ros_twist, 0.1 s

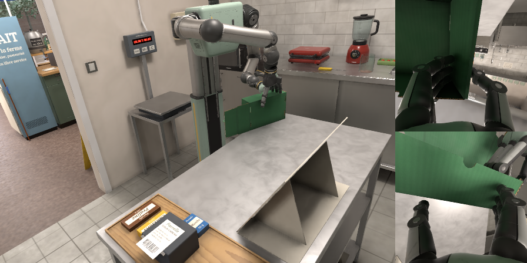R 456 23 1021, -19 18 -97, -23 95 22, 126, tips 0 -76 145, 23 74 146, 0 75 146, -23 74 147. L 420 132 986, 98 -11 -17, 11 99 0, 28, tips 0 22 145, 23 -21 147, 0 -24 146, -23 -26 147. Base. Camera 1393 -991 1516, -78 45 -44, 55 83 -11

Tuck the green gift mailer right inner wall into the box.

right_twist: {linear: {x: 0.000, y: 0.000, z: 0.000}, angular: {x: 0.00, y: 0.00, z: 0.00}}
right_gripper: {position: 0.126}
right_thumb: {thumb_x: 0.000, thumb_y: 0.000, thumb_z: 0.000}
right_index: {index_x: 0.000, index_y: 0.000, index_z: 0.000}
right_middle: {middle_x: 0.000, middle_y: 0.000, middle_z: 0.000}
right_ring: {ring_x: 0.000, ring_y: 0.000, ring_z: 0.000}
left_twist: {linear: {x: 0.001, y: -0.001, z: 0.008}, angular: {x: 0.00, y: 0.00, z: 0.00}}
left_gripper: {position: 0.027}
left_thumb: {thumb_x: 0.000, thumb_y: 0.000, thumb_z: 0.000}
left_index: {index_x: 0.000, index_y: 0.000, index_z: 0.000}
left_middle: {middle_x: 0.000, middle_y: 0.000, middle_z: 0.000}
left_ring: {ring_x: 0.000, ring_y: 0.000, ring_z: 0.000}
cmd_vel: {linear: {x: 0.000, y: 0.000}, angular: {z: 0.00}}
